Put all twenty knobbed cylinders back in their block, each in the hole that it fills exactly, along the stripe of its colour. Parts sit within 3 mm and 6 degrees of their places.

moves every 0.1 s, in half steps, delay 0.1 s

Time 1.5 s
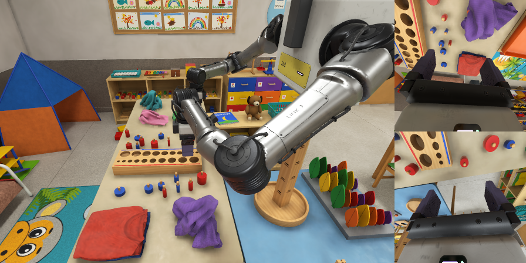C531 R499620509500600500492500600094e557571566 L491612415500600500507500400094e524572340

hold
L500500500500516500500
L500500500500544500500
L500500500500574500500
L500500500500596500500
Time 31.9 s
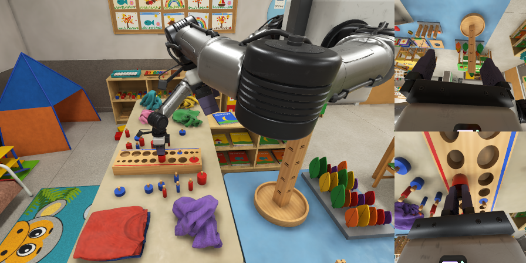C531 R455662471500600500497500600011e508569513 L511557387540591496510500599094e525520314

R500528500
R500524500
R500522500
R500522500
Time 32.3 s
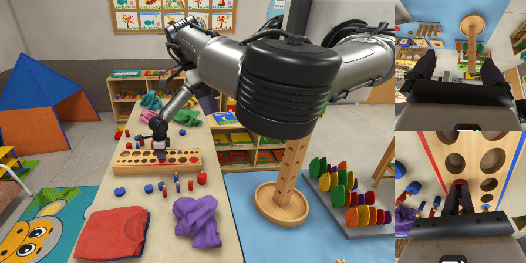C531 R455668471500600500497500600011e509573508 L511557387540591496510500599094e525520314

R500520500500500500510
R500512500500500500508
hold
hold
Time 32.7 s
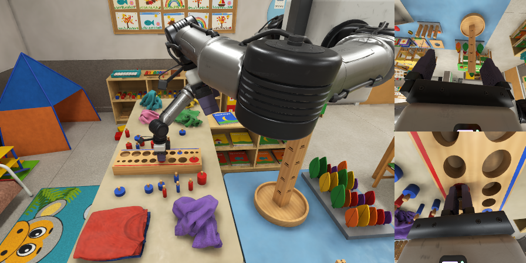C531 R455671471500600500497500600013e511575505 L511557387540591496510500599094e525520314

hold
hold
R500498500500500500507
R500486500
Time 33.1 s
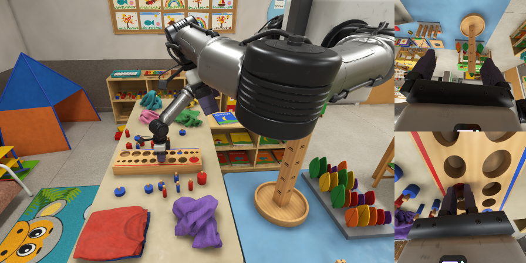C531 R455671471500600500497500600019e511575505 L511557387540591496510500599094e525520314

R501474504
R503470524500500506500e493470553
R506472546501500511500
R513480571499500515500
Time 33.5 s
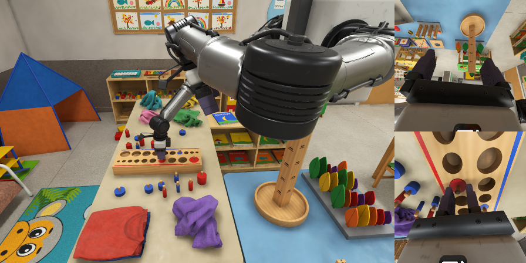C531 R455666474497600500496500600026e510572511 L511557386540591496510500599094e525520314

R518486586498500514500
R523492598498500514500
R524496602499500515500e535478591
R524498602499500515500e536478583
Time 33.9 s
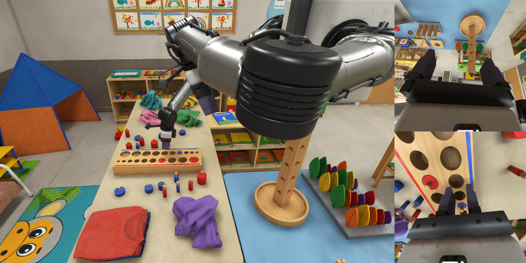C531 R459663492487599499496500600026e514567530 L511557387540591496510500599094e525520314

R522498602499500515500e539480576
R522500602499502515500e544482571
R524500602499500515500
R522500602499500515500
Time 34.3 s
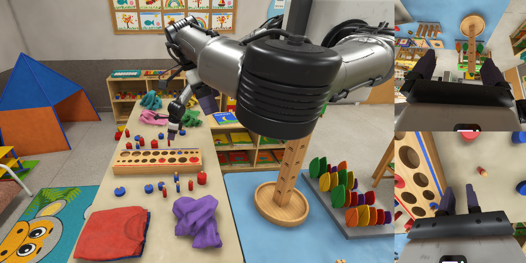C531 R463663513476597499497500600026e522563546 L511557387540591496510500599094e525520314

R522500602499500515500
R521500604499500515500
R524500602500500513500
R522504600499500515500e540486538
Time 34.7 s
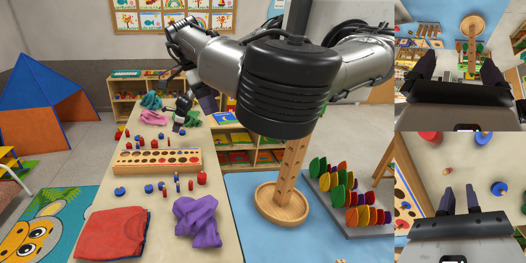C531 R468663534466594499497500600026e532560558 L511557387540591496510500599094e525520314

R520508595499500515500
R517514583499500515500
R515516570499500515500
R511520552499500515500
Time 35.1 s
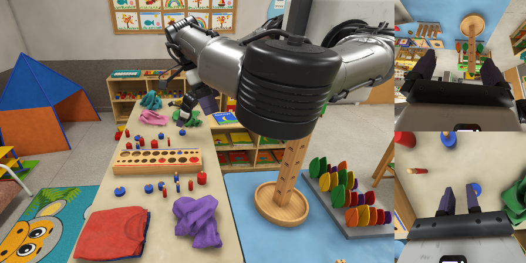C531 R471664550458591498497500600026e540558564 L511557387540591496510500599094e525520314

R507522536499500515500
R503520518
R502514507
R497506501
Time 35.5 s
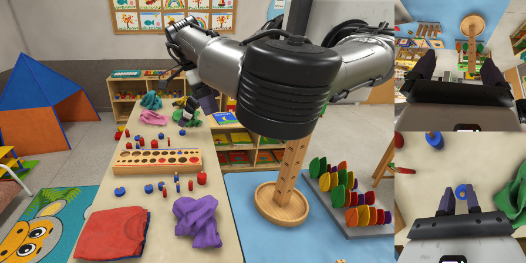C531 R473669559450587498496500600026e544563565 L511557387540591496510500599094e525520314

R499504502
hold
hold
hold
R500506500
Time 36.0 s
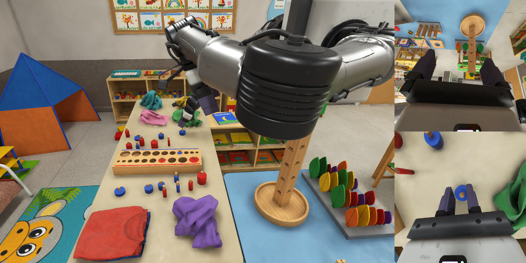C531 R473670559450587498496500600026e544564564 L511557387540591496510500599094e525520314

R502512501
R503518499
R502522501500500500493
R500524500
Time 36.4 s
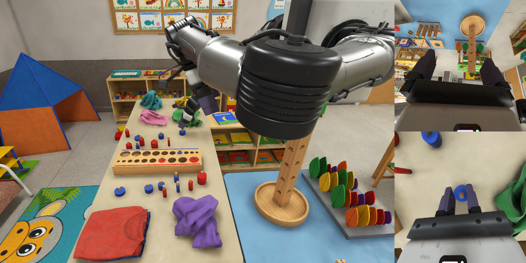C531 R473672559450587498496500600026e544565563 L511557387540591496510500599094e525520314

R500522500
R500520500
R500516500
hold
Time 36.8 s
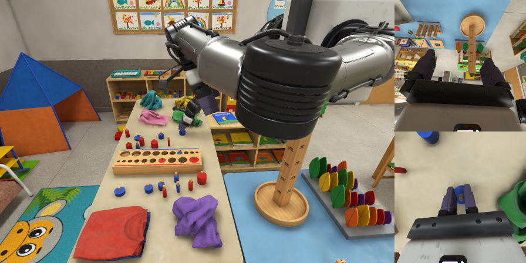C531 R473677559450587498496500600019e542568560 L511557387540591496510500599094e525520314

R500504500
hold
R500500500502500501481
hold
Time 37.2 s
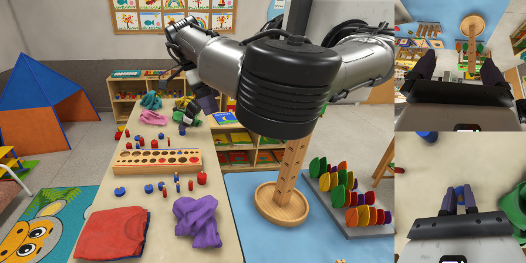C531 R473678559450587498496500600019e542569559 L511557387540591496510500599094e525520314

hold
hold
hold
hold
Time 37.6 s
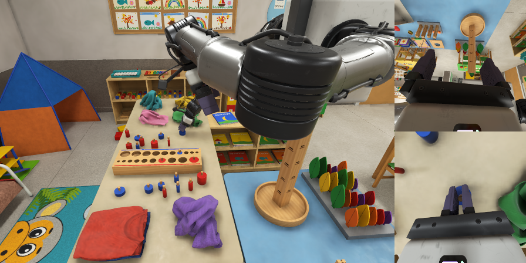C531 R473678559450587499496500600012e542570559 L511557387540591496510500599094e525520314

R500492500
R498480499
R496464494
R490450484
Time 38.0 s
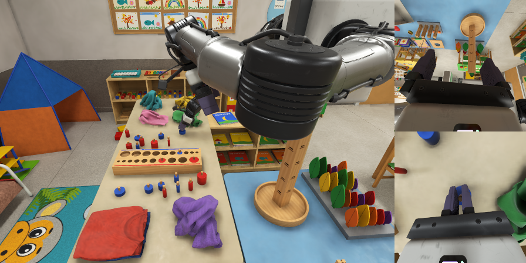C531 R473675559450587499496499600011e543569561 L511557387540591496510500599094e525520314

R481442469
R470442450e492470512
R459450432e477478499
R450460421
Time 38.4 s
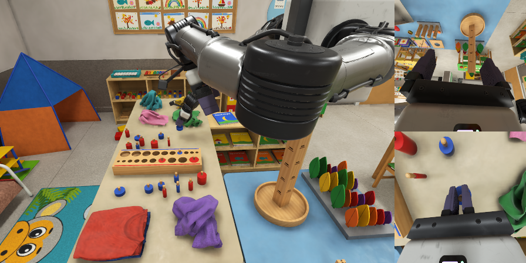C531 R469663551450587499496499600011e544562565 L511557387540591496510500599094e525520314

R448472414
R447480411
R446490409
R445496411
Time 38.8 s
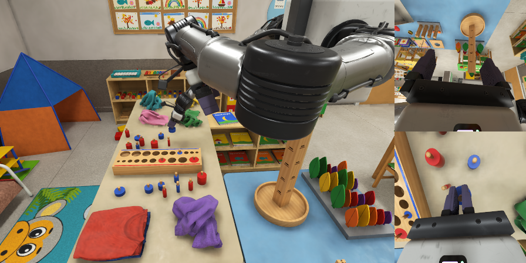C531 R458658534450587499496500600011e537563561 L511557387540591496510500599094e525520314

R445500411
R445500411
R445500411e449518431
R447500411e449514429
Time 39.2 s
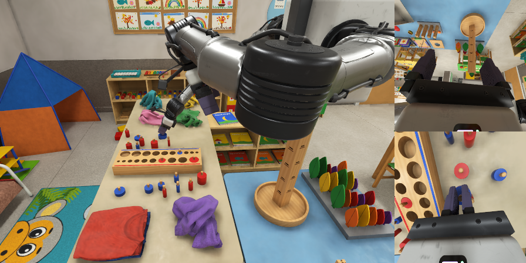C531 R447658515450587498496500600011e528568549 L511557387540591496510500599094e525520314

R446500413e453514424
R450502414e457516419
R451502419e461514418
R458504429e468514422
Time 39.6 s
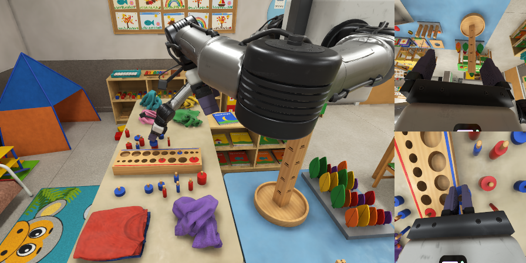C531 R436658497450587498496500600011e518571533 L511557387540591496510500599094e525519314

R467508445e476512431
R476510458
R483512474
R491512489
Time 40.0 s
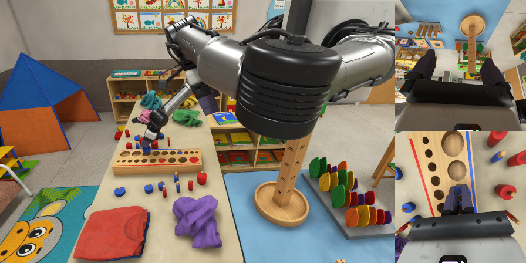C531 R429660486450587498496500600011e513573519 L511557387540591496510500599094e525519314

R498510499
hold
R500502500
R500502500
